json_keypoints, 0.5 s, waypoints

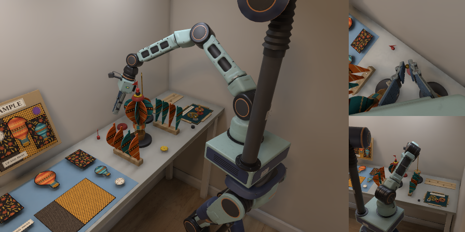R 641 262 122, 14 38 -91, 92 -39 -2, 14. Base. Camera -421 797 794, 64 -57 -52, -65 -76 3
{"arm": {"points": [624.3, 215.5, 231.6, 625.2, 268.2, 122.5, 656.6, 254.9, 121.6]}, "base": [0.0, 0.0, 0.000]}

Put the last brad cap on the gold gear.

{"arm": {"points": [542.8, 78.8, 322.5, 578.5, 111.0, 212.0, 589.9, 94.6, 212.7]}, "base": [0.1, -0.2, 0.000]}
